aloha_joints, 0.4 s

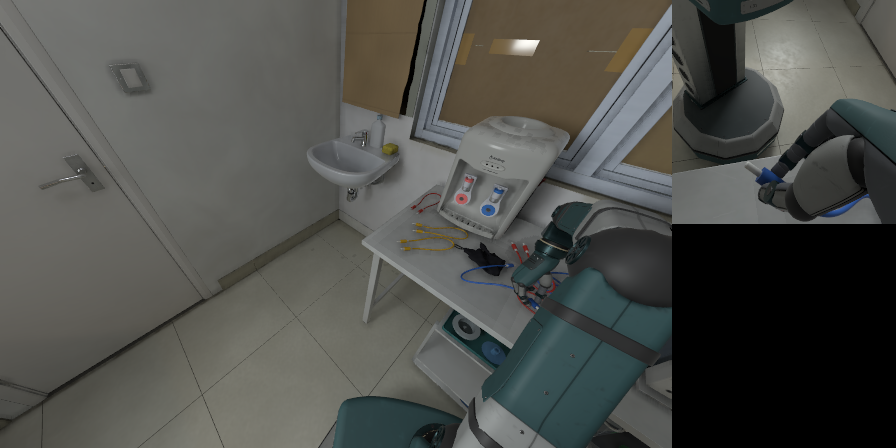R joints 31 33 84 88 -128, 436 -264 883, -24 -41 -88, -28 90 -34, 2, tips 17 35 124, 16 57 125, 7 45 63. Torso joints 479. Base. Camera 22 190 1438, 73 15 -66, 20 -98 0
[0.535, 0.573, 1.469, 1.534, -2.235, 0.02, 0.017, 0.035, 0.124, 0.016, 0.057, 0.125, 0.007, 0.045, 0.063, 0.479, 0.000, 0.000, 0.000]

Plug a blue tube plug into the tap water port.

[0.555, 0.595, 1.657, 1.340, -2.236, 0.00, 0.020, 0.064, 0.111, 0.022, 0.028, 0.110, 0.007, 0.045, 0.063, 0.479, 0.000, 0.000, 0.000]
